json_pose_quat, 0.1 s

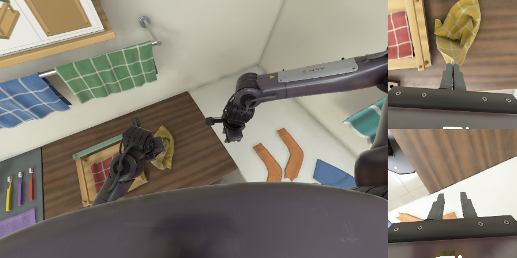R 404 -188 990, 9 0 -100, 100 1 9, 31. L 371 122 989, 20 4 -98, 18 -98 0, 2. Base. Head -8 60. Camera 121 -10 1584, 49 -7 -87, -14 -99 0
{"right": {"position": [0.404, -0.188, 0.990], "rotation": [0.030, 0.703, 0.709, 0.032], "gripper": 0.031}, "left": {"position": [0.371, 0.122, 0.989], "rotation": [0.012, -0.990, -0.091, -0.103], "gripper": 0.002}, "base": [0.000, 0.000, 0.000], "head": [-0.138, 1.049]}

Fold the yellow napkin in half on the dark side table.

{"right": {"position": [0.404, -0.189, 1.010]}, "left": {"position": [0.371, 0.123, 1.009], "gripper": 0.003}}
